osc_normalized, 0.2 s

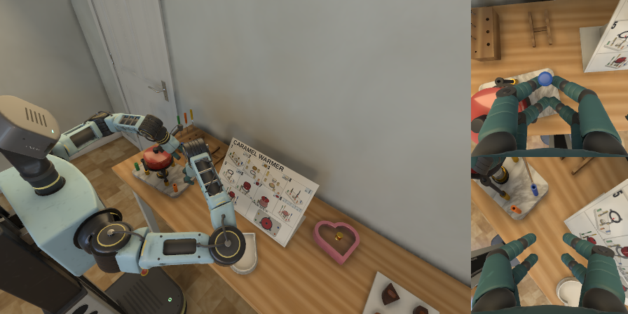R 443 -140 201, 21 25 -94, 79 -61 1, 38, tips 19 -27 131, 19 27 131, -19 27 131, -19 -27 131. L 488 17 209, 44 -3 -90, -13 -99 -3, 8, tips 19 9 131, 19 -14 131, -19 -6 130, -19 5 130. Base. Camera 49 -607 874, 59 43 -68, 61 -79 4

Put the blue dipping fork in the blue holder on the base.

[0.000, 0.000, 0.000, 0.000, 0.000, 0.000, 0.32, 0.000, 0.000, 0.000, 0.000, 0.000, 0.000, 0.000, 0.000, 0.000, 0.000, 0.000, 0.000, -0.001, 0.002, -0.029, 0.000, 0.000, 0.000, 1.00, 0.000, 0.000, 0.000, 0.000, 0.000, 0.000, 0.000, 0.000, 0.000, 0.000, 0.000, 0.000, 0.000, 0.000, 0.000]
